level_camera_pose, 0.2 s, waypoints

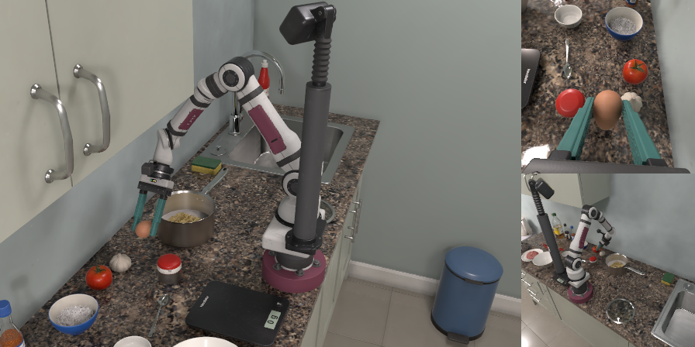R -268 824 1178, -21 82 -53, -93 0 36, 42. Camera 949, 2 48 88, 100 -4 0
R433706544479582447407500536042

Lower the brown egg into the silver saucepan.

R437703552471583452414500551040
